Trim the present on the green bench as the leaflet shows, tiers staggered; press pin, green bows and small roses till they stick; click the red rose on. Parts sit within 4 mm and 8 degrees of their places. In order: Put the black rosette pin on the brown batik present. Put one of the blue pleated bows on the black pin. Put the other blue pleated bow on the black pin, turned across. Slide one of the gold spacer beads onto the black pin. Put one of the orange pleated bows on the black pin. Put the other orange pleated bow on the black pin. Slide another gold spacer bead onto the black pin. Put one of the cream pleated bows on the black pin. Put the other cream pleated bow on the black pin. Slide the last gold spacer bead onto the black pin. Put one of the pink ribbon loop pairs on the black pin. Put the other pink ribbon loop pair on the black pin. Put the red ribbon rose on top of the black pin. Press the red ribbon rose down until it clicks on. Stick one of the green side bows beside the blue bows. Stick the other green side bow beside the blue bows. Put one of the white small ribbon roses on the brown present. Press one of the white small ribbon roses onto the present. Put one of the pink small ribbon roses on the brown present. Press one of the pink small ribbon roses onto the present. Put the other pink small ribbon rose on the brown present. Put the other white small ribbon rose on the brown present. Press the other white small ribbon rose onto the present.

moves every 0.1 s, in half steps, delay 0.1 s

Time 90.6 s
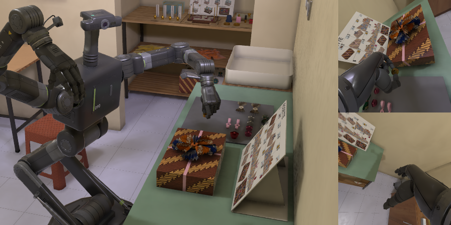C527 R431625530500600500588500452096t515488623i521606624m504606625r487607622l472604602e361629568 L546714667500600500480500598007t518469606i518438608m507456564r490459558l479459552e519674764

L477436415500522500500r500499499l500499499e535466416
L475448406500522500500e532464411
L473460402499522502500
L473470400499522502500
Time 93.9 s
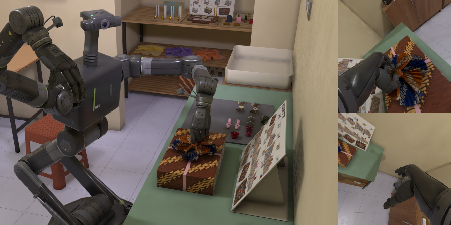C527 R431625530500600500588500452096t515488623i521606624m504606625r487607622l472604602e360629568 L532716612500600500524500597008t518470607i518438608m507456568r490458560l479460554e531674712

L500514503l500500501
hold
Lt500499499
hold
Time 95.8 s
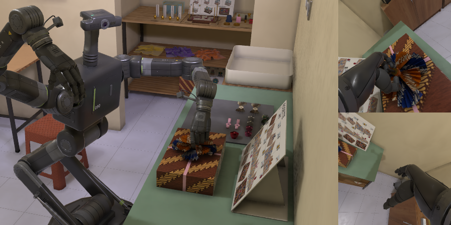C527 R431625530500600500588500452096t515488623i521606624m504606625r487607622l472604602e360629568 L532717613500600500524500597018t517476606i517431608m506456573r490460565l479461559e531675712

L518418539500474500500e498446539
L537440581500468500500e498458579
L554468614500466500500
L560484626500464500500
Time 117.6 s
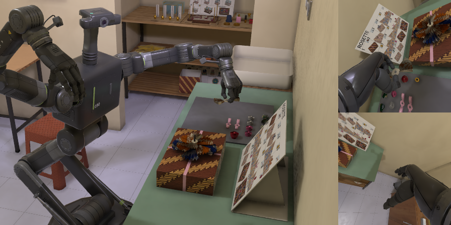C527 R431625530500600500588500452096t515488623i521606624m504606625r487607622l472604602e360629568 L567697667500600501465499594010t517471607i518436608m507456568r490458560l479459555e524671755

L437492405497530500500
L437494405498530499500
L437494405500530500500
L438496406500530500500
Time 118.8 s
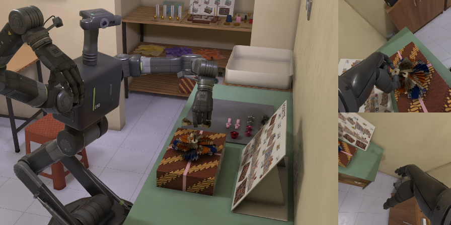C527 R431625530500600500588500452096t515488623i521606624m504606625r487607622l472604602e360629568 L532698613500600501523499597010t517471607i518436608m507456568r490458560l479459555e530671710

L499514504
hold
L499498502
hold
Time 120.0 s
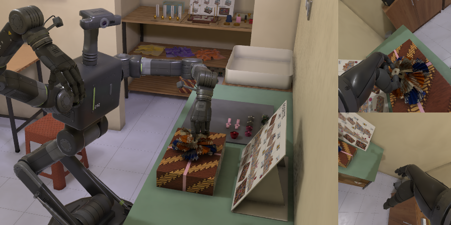C527 R431625530500600500588500452096t515488623i521606624m504606625r487607622l472604602e360629568 L532708612500600500524500597010t517471607i518436608m507456568r490458560l479459555e531676710

L499528504
L498522503t499500499m500500501
L499512502
Lr500501501l500501501
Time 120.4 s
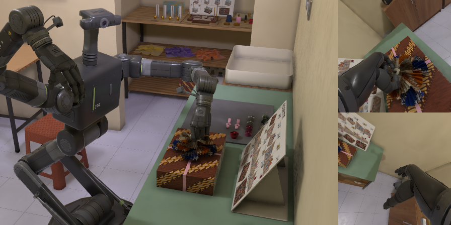C527 R431625530500600500588500452096t515488623i521606624m504606625r487607622l472604602e360629568 L532714612500600500524500597010t517471607i518437608m507456568r490458560l479459555e531679711

L500500503
hold
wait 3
L499498504
hold
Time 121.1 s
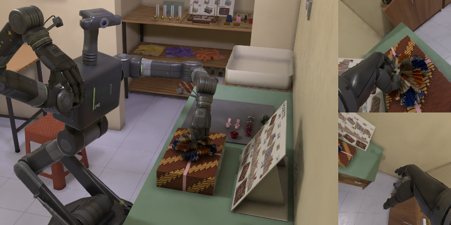C527 R431625530500600500588500452096t515488623i521606624m504606625r487607622l472604602e360629568 L532714612500600500524500597010t516472606i518437608m507456568r490459561l479460556e531679711

L499498504
hold
hold
L499498504500488500500
L499498504500480500500
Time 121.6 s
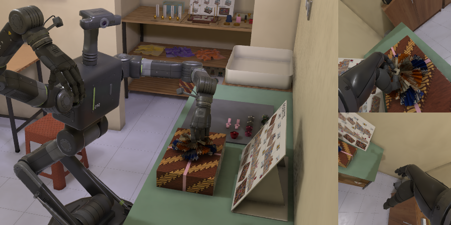C527 R431625530500600500588500452096t515488623i521606624m504606625r487607622l472604602e360629568 L532714613500600500523500597010t516472606i518437608m507456568r490459561l479460556e531679711

L499496504499484502500e502488511
L499496502
Lt501499500i500502499m500500501
L499498502498500499500
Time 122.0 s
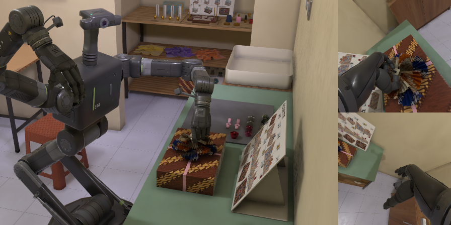C527 R431625530500600500588500452096t515488623i521606624m504606625r487607622l472604602e360629568 L532714613499600500515500599010t516472606i518437608m507456568r490459561l479460556e531678713

hold
hold
hold
Li500501499
Lt499500500i500501500
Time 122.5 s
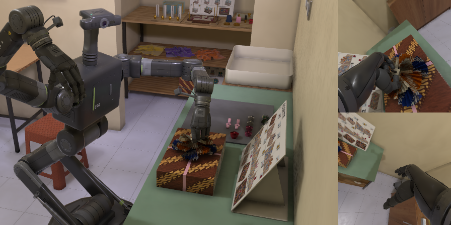C527 R431625530500600500588500452096t515488623i521606624m504606625r487607622l472604602e360629568 L532714613500600500515500599010t517471607i518437608m507456569r490459561l479460556e531678713

Lt500501500i500499500
Lt500502500i500498500
Lt500504500i499495500
Lt500503500i499495500m500500503r500500502l500500502
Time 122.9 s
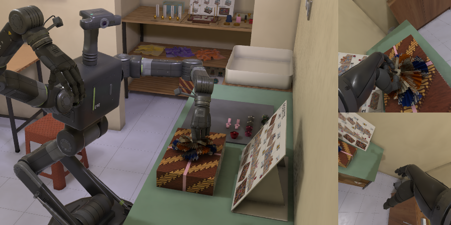C527 R431625530500600500588500452096t515488623i521606624m504606625r487607622l472604602e360629568 L532714613500600500515500599012t517473607i518436608m507456569r490459561l479460556e531678713

hold
Lr500500502
L500488503i500498500r500500502
L500470503l501500501
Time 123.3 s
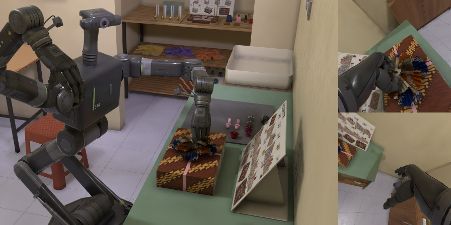C527 R431625530500600500588500452096t515488623i521606624m504606625r487607622l472604602e360629568 L532714613500600500515500599016t517475607i517432608m507456572r490459564l478460558e531678713

L504448511500496500500m500500501
L512434527500490500500i500501500l500500501
L529440557500484500500i500501500m500500502r500501501
L548460589500480500500l500500501
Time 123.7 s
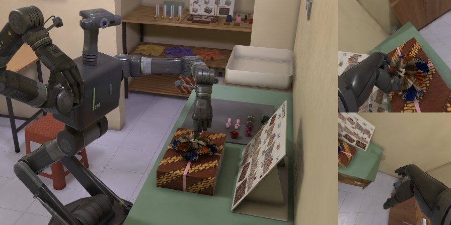C527 R431625530500600500588500452096t515488623i521606624m504606625r487607622l472604602e360629568 L533704616500600500510500599017t517475607i517431608m507456573r490459565l479461559e531674714

L561484611500478500500e498494596
L564500621500478500500t500499500e492500604
L562510620502478501500e485506604
L562520617502478501500e479514597
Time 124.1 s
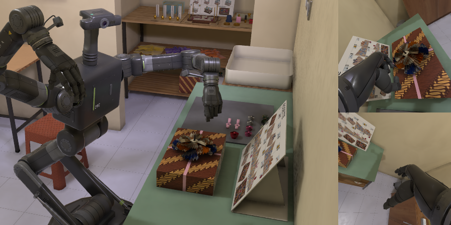C527 R431625530500600500588500452096t515488623i521606624m504606625r487607622l472604602e360629568 L545702637500600499495501600016t517475607i517431608m507456574r490460566l479461559e531672732

L560530613502478501500e475518589
L561544611500478500500e471522588
L554564601500478500500
L547584588500478500500
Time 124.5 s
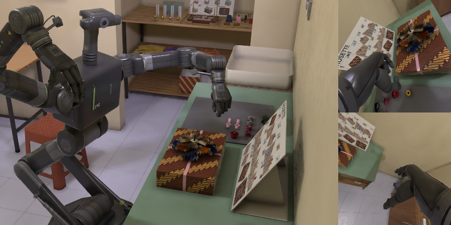C527 R431625530500600500588500452096t515488623i521606624m504606625r487607622l472604602e360629568 L558709659500600500480500598016t517475607i517431608m507456574r490460566l479461559e526676751

L535592564501478498500
L520594540501478498500
L508582519500484500500
L503564510500492500500
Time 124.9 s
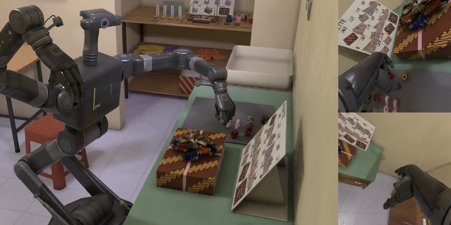C527 R431625530500600500588500452096t515488623i521606624m504606625r487607622l472604602e360629568 L564727670500600500466500594016t517475607i517431608m507456574r490460566l479461559e521682761

L500536503
L499516502
hold
hold
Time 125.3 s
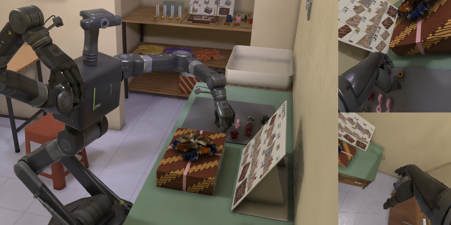C527 R431625530500600500588500452096t515488623i521606624m504606625r487607622l472604602e360629568 L564734671500600500464500593016t517475607i517431608m507456574r490460566l479461559e520685762

hold
hold
L500498500
hold
L500500500
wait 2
L499508502
L499518502
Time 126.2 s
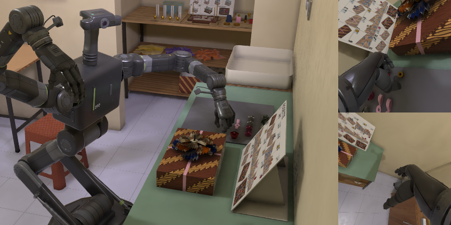C527 R431625530500600500588500452096t515488623i521606624m504606625r487607622l472604602e360629568 L564734671500600500464500593016t517475607i517431608m507456574r490460566l479461559e520685762

L499530502
L499532502e500504497
L499534502
L499528502
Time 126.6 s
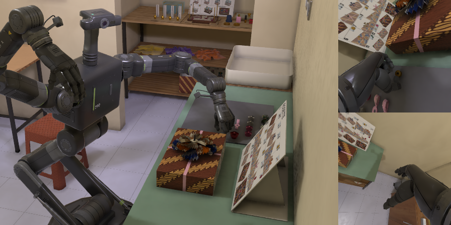C527 R431625530500600500588500452096t515488623i521606624m504606625r487607622l472604602e360629568 L564739671500600500464500593016t517475607i517431608m507456574r490460566l479461559e520687762

L499524502
L500512500
L500506500
hold
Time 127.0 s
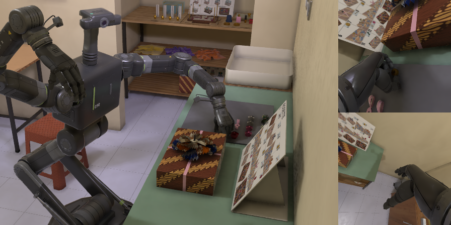C527 R431625530500600500588500452096t515488623i521606624m504606625r487607622l472604602e360629568 L564744671500600500464500593016t517475607i517432607m507456574r490460566l479461559e520688762

hold
Lt500495500i500505501
hold
hold
Li500504500
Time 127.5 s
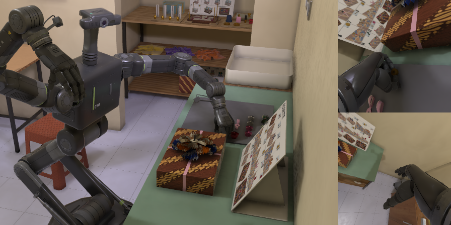C527 R431625530500600500588500452096t515488623i521606624m504606625r487607622l472604602e360629568 L564744671500600500464500593010t517471607i517435608m507456574r490460566l479461559e520688762

Lt500501500i500501500
Lt500501499i500502499m500500499
Lt501498498i501504498m500500497r500500497l500500497
Ll501500497
Lt501496499i501504499m500500497r500500497
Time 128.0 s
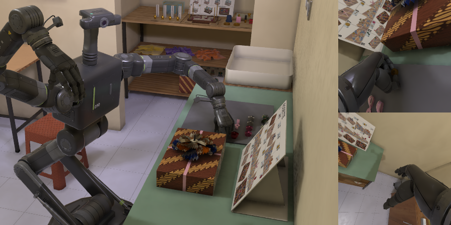C527 R431625530500600500588500452096t515488623i521606624m504606625r487607622l472604602e360629568 L564744671500600500464500593009t517471606i518438607m507456573r490460565l478461559e520688762

Li501505499m500500497r500500497l501499498
L499492502m500500497l501500498
L499478502t499496499m500500497r500500497l500500498
L498458499m500500497r500500497l500500498
